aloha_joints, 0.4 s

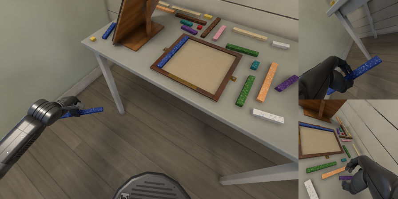R joints 58 72 -16 110 77 -91 16, 477 -398 967, 0 0 -100, 99 17 0, 34, tips 15 23 124, 24 71 125, 7 71 125, -10 40 66, -21 40 59. L joints 2 50 -6 113 23 -64 43, 441 394 634, 0 0 -100, -96 -30 0, 18, tips 14 -30 124, 24 -63 125, 6 -63 125, -10 -43 56, -22 -42 51. Torso joints 173. Base. Head 6 47. Camera 157 8 1240, 54 7 -84, 10 -99 -2
[0.028, 0.874, -0.100, 1.971, 0.409, -1.114, 0.759, 0.19, 0.014, -0.030, 0.124, 0.024, -0.063, 0.125, 0.006, -0.063, 0.125, -0.010, -0.043, 0.056, -0.022, -0.042, 0.051, 1.017, 1.256, -0.271, 1.914, 1.352, -1.582, 0.276, 0.35, 0.015, 0.023, 0.124, 0.024, 0.071, 0.125, 0.007, 0.071, 0.125, -0.010, 0.040, 0.066, -0.021, 0.040, 0.059, 0.173, 0.000, 0.000, 0.000, 0.106, 0.821]

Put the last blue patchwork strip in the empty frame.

[0.258, 0.982, -0.137, 2.056, 0.661, -1.265, 0.624, 0.03, 0.015, -0.041, 0.121, 0.023, -0.058, 0.124, 0.006, -0.057, 0.122, -0.010, -0.042, 0.056, -0.021, -0.042, 0.051, 1.016, 1.256, -0.271, 1.914, 1.353, -1.582, 0.276, 0.35, 0.015, 0.023, 0.124, 0.024, 0.071, 0.125, 0.007, 0.072, 0.125, -0.010, 0.040, 0.066, -0.022, 0.040, 0.059, 0.173, 0.000, 0.000, 0.000, 0.107, 0.822]
